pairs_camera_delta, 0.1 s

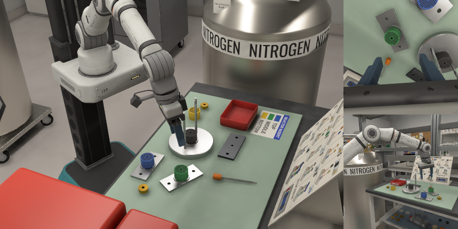R 17 60 1226, 23 84 49, -26 -43 86, 68. Base. Camera 900, -5 -82 -57

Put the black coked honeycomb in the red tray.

position x=-1 y=-41 z=-3 rotation rx=-0.3 ry=+9.2 rz=-0.1 grip=-16 | base forward=+0 left=+0 turn_left=+0.0
